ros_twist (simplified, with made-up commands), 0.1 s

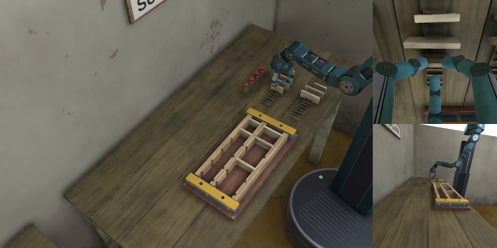R 92 -474 68, 0 0 -100, 28 96 0, 28, tips 0 -22 152, 19 11 153, -19 11 152. Base. Camera 1109 301 1260, -34 -55 -77, -80 60 -7

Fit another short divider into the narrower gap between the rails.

twist: {linear: {x: 0.009, y: -0.004, z: -0.030}, angular: {x: 0.00, y: 0.00, z: 0.00}}
gripper: {position: 0.028}
thumb: {thumb_x: 0.000, thumb_y: 0.000, thumb_z: 0.000}
index: {index_x: 0.000, index_y: 0.000, index_z: 0.000}
middle: {middle_x: 0.000, middle_y: 0.000, middle_z: 0.000}
cmd_vel: {linear: {x: 0.000, y: 0.000}, angular: {z: 0.00}}
